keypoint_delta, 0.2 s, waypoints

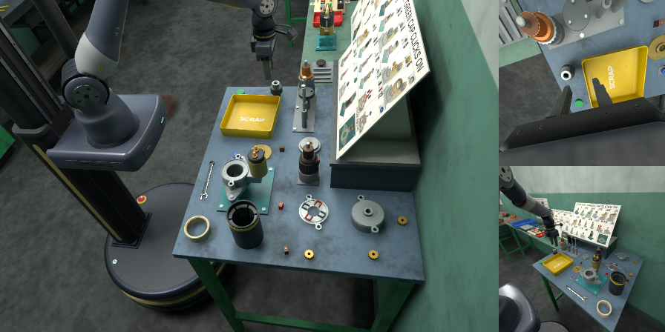R -31 660 938, -1 100 -1, -17 -1 -99, 42. Base. Camera 793, -11 76 64, 99 14 0

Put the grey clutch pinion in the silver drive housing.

R517525526502500501502500501 B500500500
